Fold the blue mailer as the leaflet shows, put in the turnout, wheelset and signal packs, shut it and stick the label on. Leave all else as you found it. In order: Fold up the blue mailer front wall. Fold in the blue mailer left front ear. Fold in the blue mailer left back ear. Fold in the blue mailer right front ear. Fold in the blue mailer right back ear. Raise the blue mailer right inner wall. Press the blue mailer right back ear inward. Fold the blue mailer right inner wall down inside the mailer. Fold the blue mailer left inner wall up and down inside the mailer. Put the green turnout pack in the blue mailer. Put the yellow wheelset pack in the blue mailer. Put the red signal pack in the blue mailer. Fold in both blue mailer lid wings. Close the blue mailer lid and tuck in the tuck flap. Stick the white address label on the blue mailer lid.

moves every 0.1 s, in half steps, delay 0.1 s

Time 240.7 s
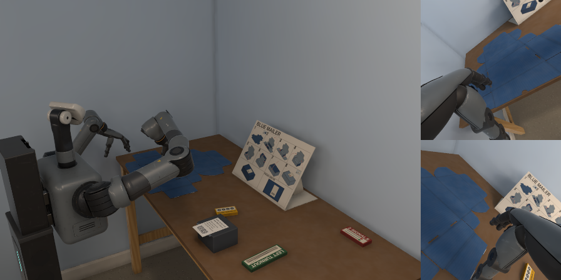C522 R452700675499600500582501558096t517487622i529606624m506607625r482607621e468655578 L379706719501600500419500442096t517513622i529394623m506393625r482393621e309725676

hold
R500496500 L500496500
R500490500e500490500 L500490500e500490500
R500480500e500480500 L500480500e499480498
R499470498e500470500 L499470498e499470498
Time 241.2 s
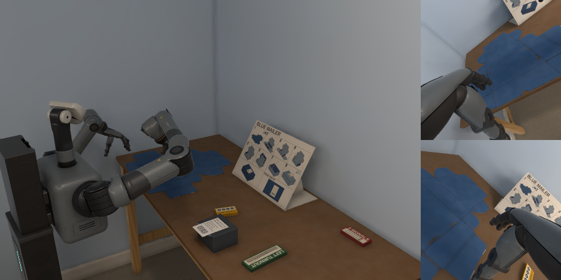C522 R452699675499600500582501558096t517487622i529606624m506607625r482607621e468654578 L379705719501600499419500442096t517513622i529394623m506393625r482393621e309724676

R499462498e500462500 L499462498e500464500
R500452500e500456500 L500452500e502456503
R502446499e500452500 L500446500e503450508
R500452500e500454500 L500452500e501454504
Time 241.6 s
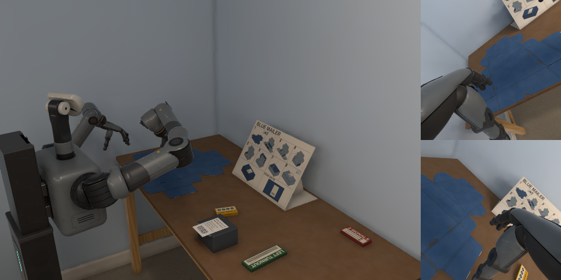C522 R452689675499600500582501558096t517487622i529606624m506607625r482607621e468646578 L379695719501600499419500442096t517513622i529394623m506393625r482393621e309717677

R500458500e500458500 L500458500e500458500
R500460500e500460500 L500460500e499460498
R500458500e500460500 L500458500e500460500
R500460500e500460500 L500460500e500460500
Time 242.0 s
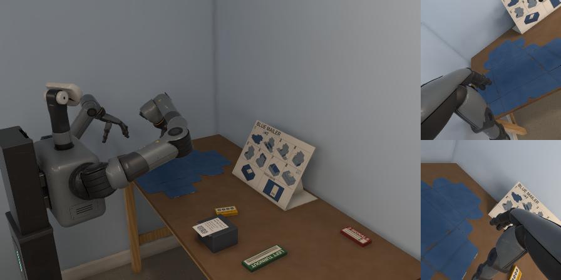C522 R452680675499600500582501558096t517487622i529606624m506607625r482607621e468636578 L379686719501600499419500442096t517513622i529394623m506393625r482393621e309707677

R500460500e500458500 L502458499e500460500
R500462500e500460500 L500460497e499460498
R500458500e500460500 L499458498e500460500
R499460498e500460500 L500460500e500460500
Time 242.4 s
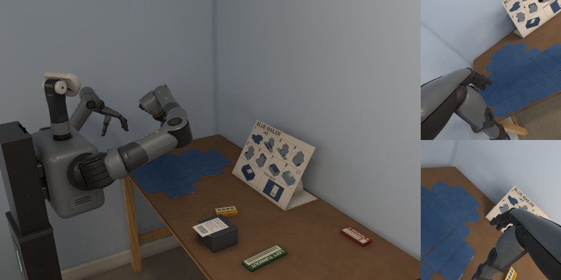C522 R452671675499600500582501558096t517487622i529606624m506607625r482607621e468628578 L379677719501600499419500442096t517513622i529394623m506393625r482393621e309698677

R499458498e500458500 L500458500e500458500
R502458499e500458500 L500458500e500458500
R502460499e500460500 L500460500e499460498
R500462500e500460500 L500462500e499460498
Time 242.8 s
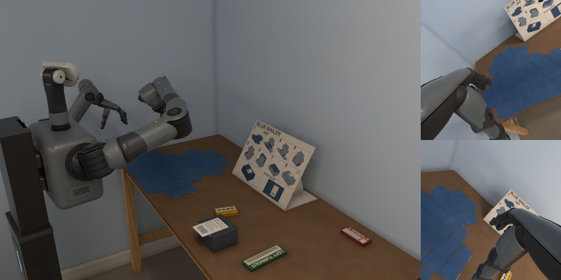C522 R452662675499600500582501558096t517487622i529606624m506607625r482607621e468619578 L379668719501600499419500442096t517513622i529394623m506393625r482393621e309689677

R500460500e500460500 L500462500e499460498
R500458500e500460500 L500458500e500460500
R500458500e500460500 L500458500e500460500
R500460500e500458500 L500458500e500460500
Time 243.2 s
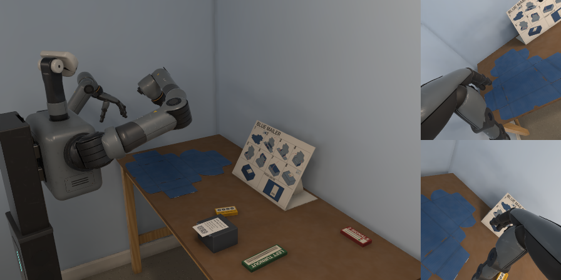C522 R452653675499600500582501558096t517487622i529606624m506607625r482607621e468610578 L379659719501600499419500442096t517513622i529394623m506393625r482393621e309680677

R500460500e500458500 L499458498e500460500
R500460500e500460500 L499460498e499460498
R499466498e502462499 L500466500e498464494
R499476498e502468499 L500476500e496470491
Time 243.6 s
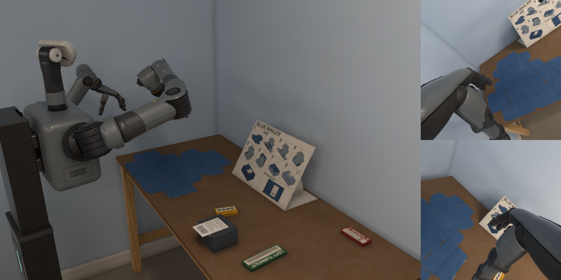C522 R452645675499600500582501558096t517487622i529606623m506607625r482607621e468601578 L379651719501600500419500442096t517513622i529394623m506393625r482393621e309671677

R500486500 L500486500e498482494
hold
hold
hold
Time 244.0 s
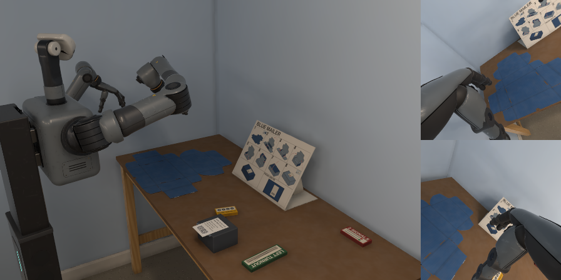C522 R452642675499600500582501558096t517487622i529606624m506607625r482607621e468596578 L379648719501600500419500442096t517513622i529394623m506393625r482393621e309667676

R499498498
R493502498501500504500
R485508497503500513500
R478512497503500520500e507510492
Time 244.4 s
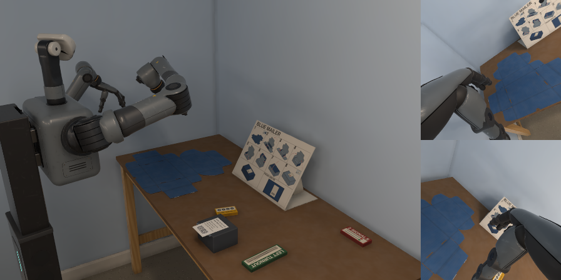C522 R451643675497600500582503558096t517487622i529606623m506607625r482607621e468597578 L379648719501600499419500442096t517513622i529394623m506393625r482393621e309667676

R469516496505502526500e509512488 L502500499
R458518494506504534500e510518487
R448518492507504542500e512524486
R443514491508506550500e514528482
